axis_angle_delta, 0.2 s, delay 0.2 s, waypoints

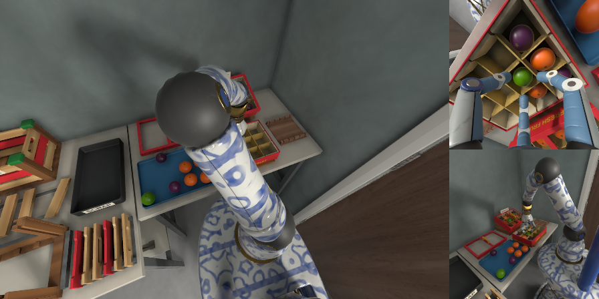R 412 -24 80, -1 0 -100, 93 37 -1, 49, tips 0 -33 146, 28 17 146, -28 16 146. Base. Head -16 56. Camera 8 131 672, 54 -15 -83, -27 -96 0

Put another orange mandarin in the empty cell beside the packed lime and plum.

position: -1.0 8.4 0.8; rotation: 0.03 -0.04 1.00 11.3; gripper: 5.9; thumb: 0.0 -0.4 0.1; index: 0.4 0.2 0.1; middle: -0.4 0.2 0.0
base: 0.0 0.0 0.0
head: -0.2 -0.1
